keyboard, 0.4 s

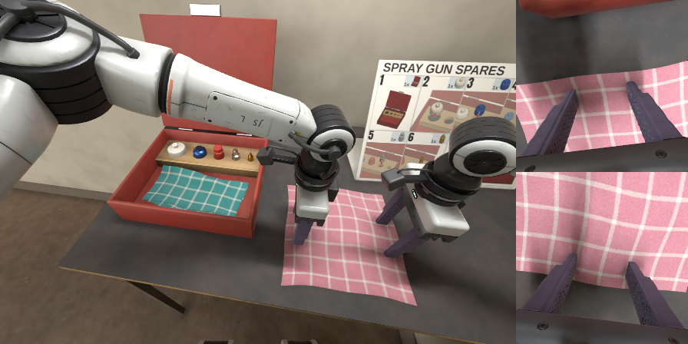R 288 432 200, 0 100 0, 15 0 99, 66. L 94 432 228, 0 100 0, 14 0 99, 66. Head 0 48. Camera 445, 0 74 67, 100 0 0

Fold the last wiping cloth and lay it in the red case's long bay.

R> a2 x10 L> d2 x10
